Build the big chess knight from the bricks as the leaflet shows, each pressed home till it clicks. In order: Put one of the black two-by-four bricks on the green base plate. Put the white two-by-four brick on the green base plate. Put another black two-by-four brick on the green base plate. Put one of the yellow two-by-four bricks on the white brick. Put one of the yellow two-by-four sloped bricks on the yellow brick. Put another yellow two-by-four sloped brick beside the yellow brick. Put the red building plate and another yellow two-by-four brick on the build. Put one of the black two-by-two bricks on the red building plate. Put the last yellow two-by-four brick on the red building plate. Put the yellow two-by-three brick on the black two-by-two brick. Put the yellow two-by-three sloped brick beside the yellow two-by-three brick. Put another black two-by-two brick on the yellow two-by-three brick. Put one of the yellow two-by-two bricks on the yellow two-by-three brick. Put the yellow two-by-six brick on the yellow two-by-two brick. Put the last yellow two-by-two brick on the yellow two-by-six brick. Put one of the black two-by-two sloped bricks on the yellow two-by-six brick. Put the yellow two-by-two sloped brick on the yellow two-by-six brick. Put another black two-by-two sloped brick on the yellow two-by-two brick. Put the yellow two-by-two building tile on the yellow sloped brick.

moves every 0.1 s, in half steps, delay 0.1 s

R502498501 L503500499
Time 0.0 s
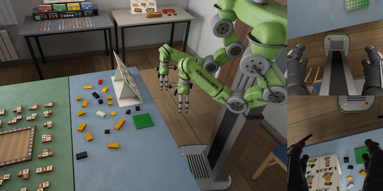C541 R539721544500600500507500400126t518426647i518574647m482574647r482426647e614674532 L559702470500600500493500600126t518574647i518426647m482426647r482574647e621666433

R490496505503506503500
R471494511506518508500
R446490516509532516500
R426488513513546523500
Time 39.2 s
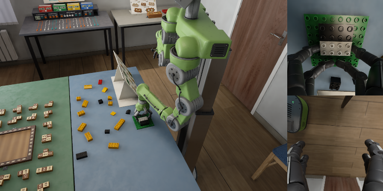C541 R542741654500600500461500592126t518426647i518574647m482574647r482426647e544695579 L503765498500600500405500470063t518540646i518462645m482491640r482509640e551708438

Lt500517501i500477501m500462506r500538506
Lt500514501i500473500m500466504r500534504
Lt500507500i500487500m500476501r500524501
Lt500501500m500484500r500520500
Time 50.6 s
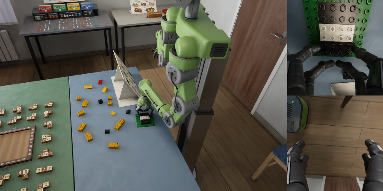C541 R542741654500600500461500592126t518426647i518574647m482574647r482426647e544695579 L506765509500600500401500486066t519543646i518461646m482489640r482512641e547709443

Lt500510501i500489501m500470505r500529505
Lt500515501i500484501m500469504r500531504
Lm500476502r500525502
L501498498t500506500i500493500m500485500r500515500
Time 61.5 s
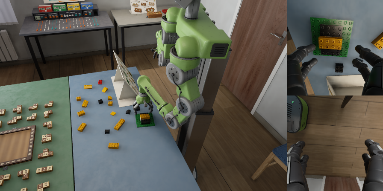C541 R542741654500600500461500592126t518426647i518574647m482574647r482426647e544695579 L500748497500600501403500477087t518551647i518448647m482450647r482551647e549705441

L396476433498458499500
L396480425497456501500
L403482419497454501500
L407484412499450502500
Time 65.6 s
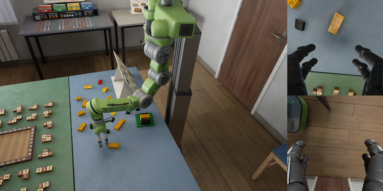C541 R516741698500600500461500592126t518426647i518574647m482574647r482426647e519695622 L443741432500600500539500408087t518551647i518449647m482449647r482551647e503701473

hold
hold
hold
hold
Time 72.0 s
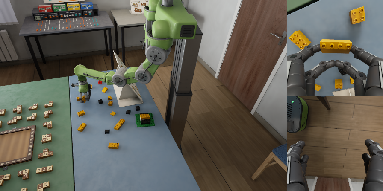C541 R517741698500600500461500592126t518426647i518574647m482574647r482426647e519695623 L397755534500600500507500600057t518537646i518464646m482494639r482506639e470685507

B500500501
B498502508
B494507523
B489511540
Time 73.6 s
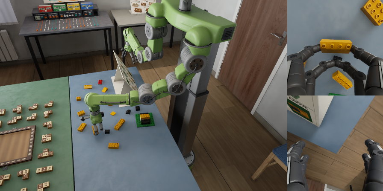C541 R473741660500600500426500568126t518426647i518574647m482574647r482426647e506695593 L431755461500600501465499594057t518537646i518464646m482494640r482506640e508685466

hold
hold
hold
hold
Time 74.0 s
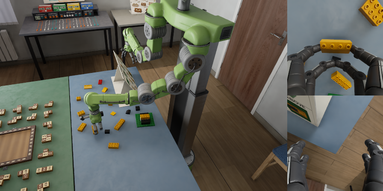C541 R472741660500600500426500568126t518426647i518574647m482574647r482426647e506695593 L431755462500600500465500594057t518537646i518464646m482494640r482506640e508685466

hold
hold
L519488513500492500500
L540480526500480500500
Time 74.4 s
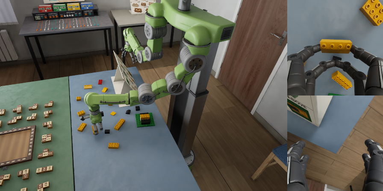C541 R472741660500600500426500568126t518426647i518574647m482574647r482426647e506695593 L431755462500600500465500594057t518537646i518464646m482494640r482506640e509686467

L568478542500468500500
L587480556500458500500
L598486567501452498500
L597490568501450498500
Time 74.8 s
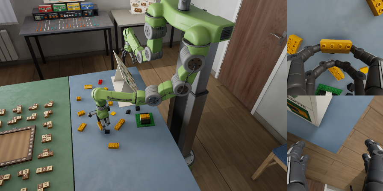C541 R473741660500600500426500568126t518426647i518574647m482574647r482426647e506695593 L445750472499600500443499582057t518537646i518464646m482494640r482506640e525693471

L596494566501450498500
L598496567501448498500
L598498567501450496500
L599500569501450496500
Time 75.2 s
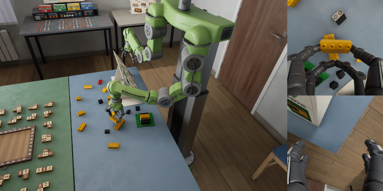C541 R472741660500600500426500568126t518426647i518574647m482574647r482426647e506695593 L465749486498600500418499557057t518537646i518464646m482494640r482506640e543699474

L598500567501450498500
L600504567501450498500
L598506567501450498500
L596510566501450498500
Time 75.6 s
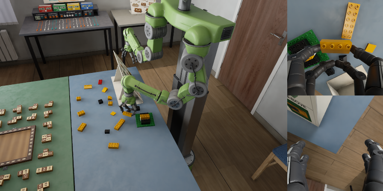C541 R473741660500600500426500568126t518426647i518574647m482574647r482426647e506695593 L485749500499600500403499525057t518537646i518464646m482494640r482506640e558702473

L591516562501452498500
L582520557503458497500
L562524542503468497500
L542526527501480498500
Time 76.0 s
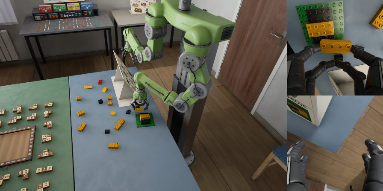C541 R473741660500600500426500568126t518426647i518574647m482574647r482426647e506695593 L502752512499600500400499493057t518537646i518464646m482494640r482506640e565705469

L521518511501490498500
hold
hold
hold
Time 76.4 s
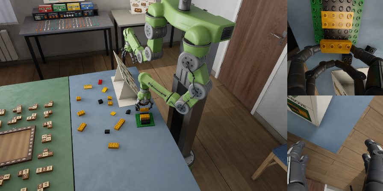C541 R473741660500600500426500568126t518426647i518574647m482574647r482426647e506695593 L506755514500600500401500487057t518537646i518464646m482494640r482506640e566706469

hold
hold
L501502498
hold
hold
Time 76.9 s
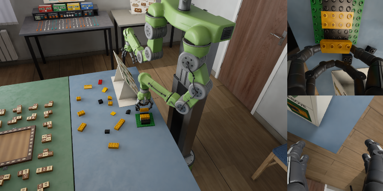C541 R473741660500600500426500568126t518426647i518574647m482574647r482426647e506695593 L506756514500600500401500487057t518537646i518464646m482494640r482506640e566706469

hold
L501502485500498500500
L503506473
L504512470
L503512478
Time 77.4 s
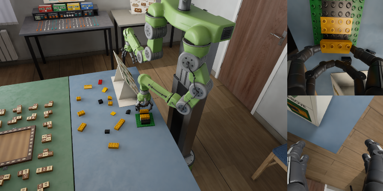C541 R473741660500600500426500568126t518426647i518574647m482574647r482426647e506695593 L506757510501600500401501486057t518537646i518464646m482494640r482506640e568706467

L502512488499498502500
L502512494
L501510496
L501508498
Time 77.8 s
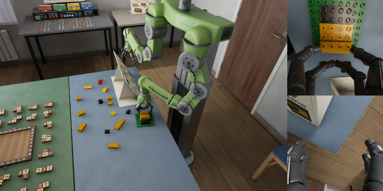C541 R473741660500600500426500568126t518426647i518574647m482574647r482426647e506695593 L506759509500600500401500485057t518537646i518464646m482494640r482506640e570706467

L503504499
hold
hold
hold
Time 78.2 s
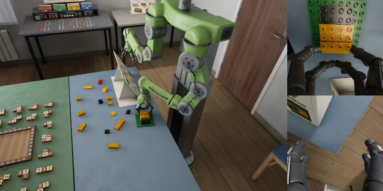C541 R473741660500600500426500568126t518426647i518574647m482574647r482426647e506695593 L506760509500600499401500485057t518537646i518464646m482494640r482506640e570706467

L501510498
L503522499
L503530497
L506538496
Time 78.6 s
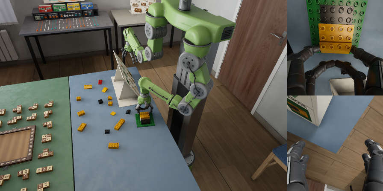C541 R473741660500600500426500568126t518426647i518574647m482574647r482426647e506695593 L506761509499600499401499485057t518537646i518464646m482494640r482506640e570707467

L506534496
hold
hold
L504508495t500478495i500533492m500507497r500493497
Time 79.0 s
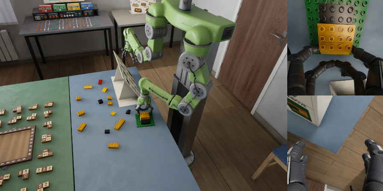C541 R473741660500600500426500568126t518426647i518574647m482574647r482426647e506695593 L506762509499600498401499485057t518536645i518464645m482494640r482506640e570707467

L503492497t500492499i500512499m500502499r500498499
L501490498t500500499i500499500m500499500r500501500
L501492498t500501500i500499500m500499500r500501500
Lt500501500i500499500m500498500r500502500
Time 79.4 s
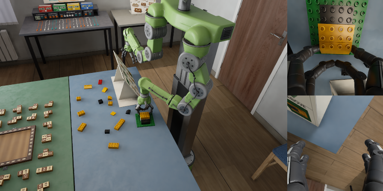C541 R472741660500600500426500568126t518426647i518574647m482574647r482426647e506695593 L506761509500600499401500485061t518539645i518461646m482493640r482507640e570707467

Lt500502500i500499500m500498500r500502500
Lt500505500i500495500m500491502r500509502
Lt500512500i500489500m500476505r500524505
Rt500504500i500496500m500496500r500504500 Lt500515501i500485501m500464506r500536506
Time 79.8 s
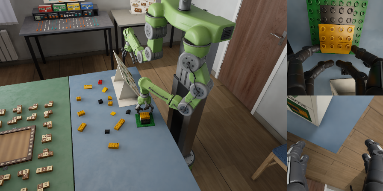C541 R473741660500600500426500568126t518426647i518574647m482574647r482426647e506695593 L506761509500600500401500485071t518544646i518457646m482484642r482516642e570707467

R501498498t500510500i500490500m500490500r500510500 Li500487500m500467504r500533504
Rt500512500i500488500m500488500r500512500 Lt500505500i500494500m500477501r500523501
Rt500510500i500489500m500489500r500511500 Lt500499500i500499500m500489500r500511500
R503498499t500507500i500489500m500489500r500511500 Lt500497500i500503500m500495500r500505500
